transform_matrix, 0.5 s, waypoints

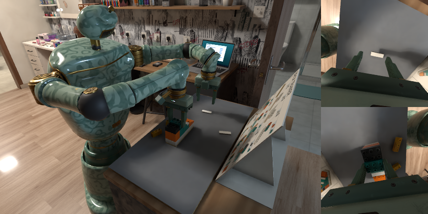R 522 16 95, 0 -1 -100, -100 -2 0, 47. L 527 278 73, -1 0 -100, 99 13 -1, 66. Base. Camera 856 -522 544, -52 68 -51, 81 59 -5
right matrix: 0.019 -1.000 0.000 0.522 -1.000 -0.019 -0.009 0.016 0.009 0.000 -1.000 0.095; gripper: 0.047
left matrix: -0.128 0.992 -0.012 0.527 0.992 0.128 -0.001 0.278 0.001 -0.012 -1.000 0.073; gripper: 0.066
base: 0.000 0.000 0.000

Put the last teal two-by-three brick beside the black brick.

right matrix: 0.018 -1.000 -0.001 0.523 -1.000 -0.018 -0.010 0.015 0.010 0.001 -1.000 0.091; gripper: 0.037
left matrix: -0.128 0.992 -0.012 0.527 0.992 0.128 -0.001 0.278 0.000 -0.012 -1.000 0.073
